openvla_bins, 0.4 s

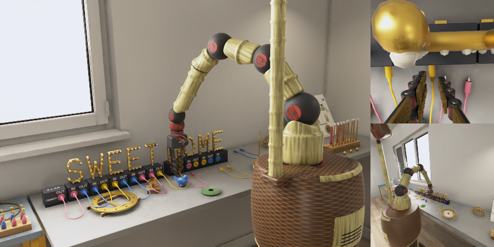R -39 228 1804, 0 96 27, 84 -15 53, 22. Base. Camera 671, -3 -97 -22

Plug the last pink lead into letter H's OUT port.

155 126 113 129 141 131 43 128 128 128
